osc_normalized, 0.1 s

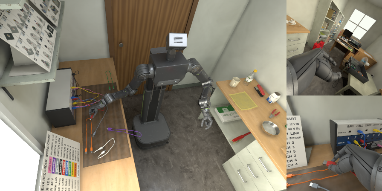R 189 -638 153, 53 -36 -77, -55 -83 1, 2, tips 13 30 105, 14 50 105, 6 38 53, -9 36 47, -18 35 43. L 501 181 202, 56 -74 -37, -76 -64 11, 13, tips 13 -21 104, 13 -57 105, 5 -36 63, -8 -34 55, -18 -33 50. Base. Camera 970 -521 1282, -61 23 -76, 26 96 8

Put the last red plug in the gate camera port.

[-0.021, -0.021, 0.024, 0.003, -0.001, -0.104, 0.99, 0.000, 0.000, 0.000, 0.000, 0.000, 0.000, 0.000, 0.000, 0.000, 0.000, 0.000, 0.000, 0.000, 0.000, 0.000, 0.000, 0.000, 0.000, 0.000, 0.000, 0.000, 0.67, 0.000, 0.000, 0.000, 0.000, 0.000, 0.000, 0.000, 0.000, 0.000, 0.000, 0.000, 0.000, 0.000, 0.000, 0.000, 0.000, 0.000, 0.000]
